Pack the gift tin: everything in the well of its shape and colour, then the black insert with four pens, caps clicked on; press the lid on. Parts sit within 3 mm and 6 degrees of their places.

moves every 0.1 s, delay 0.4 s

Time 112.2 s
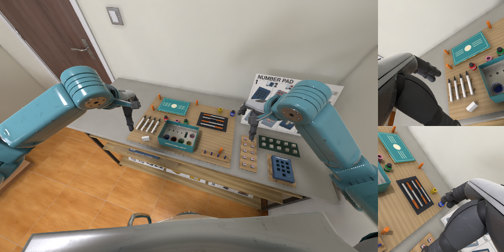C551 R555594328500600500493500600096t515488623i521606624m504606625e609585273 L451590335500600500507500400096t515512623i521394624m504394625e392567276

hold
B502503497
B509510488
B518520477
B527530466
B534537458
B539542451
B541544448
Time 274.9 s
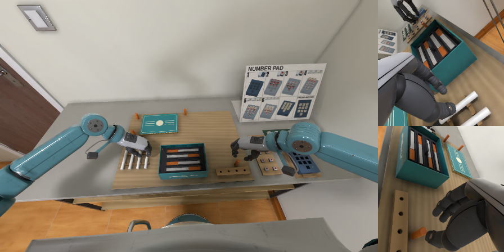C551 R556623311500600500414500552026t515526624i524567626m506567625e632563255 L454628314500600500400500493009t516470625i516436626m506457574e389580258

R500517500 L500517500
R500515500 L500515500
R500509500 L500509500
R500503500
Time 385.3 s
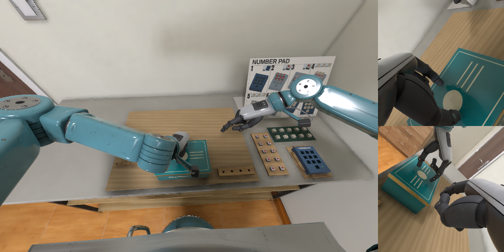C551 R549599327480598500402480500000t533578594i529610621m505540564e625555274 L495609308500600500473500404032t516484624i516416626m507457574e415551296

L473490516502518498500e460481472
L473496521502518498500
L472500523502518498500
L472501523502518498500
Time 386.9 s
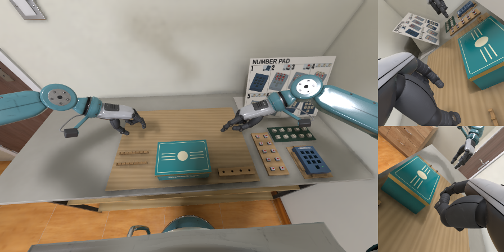C551 R549599326480598500402480500000t533578594i529610621m505540564e626555274 L448599325516599505406517470032t515486624i515421625m507457574e376541261

L499501499
hold
hold
hold
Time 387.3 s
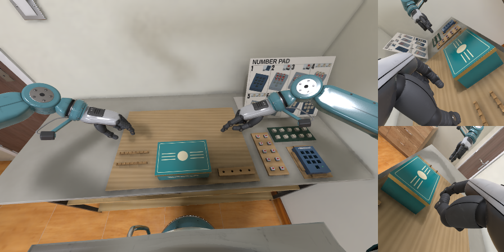C551 R549599326480598500402480500000t533578594i529610621m505540564e626555274 L441599319520598503403520486032t515486624i515421625m507457574e374542257

hold
hold
hold
hold
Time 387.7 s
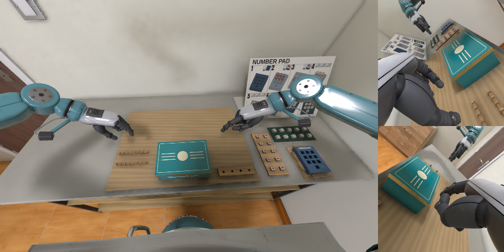C551 R549599326480598500402480500000t533578594i529610621m505540564e626555274 L441599319520598503403520486032t515486624i515421625m507457574e374542257

hold
hold
hold
hold
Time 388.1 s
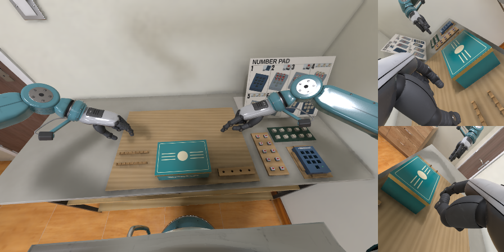C551 R549599326480598500402480500000t533578594i529610621m505540564e626555274 L441599319520598503403520486032t515486624i515421625m507457574e374542257

hold
hold
hold
hold
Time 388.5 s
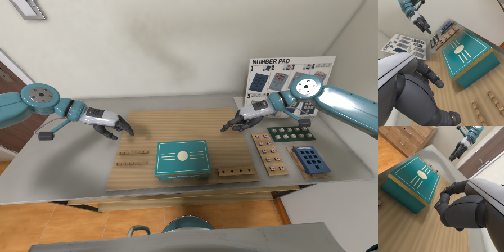C551 R549599326480598500402480500000t533578594i529610621m505540564e626555274 L441599319520598503403520486032t515486624i515421625m507457574e374542257

done
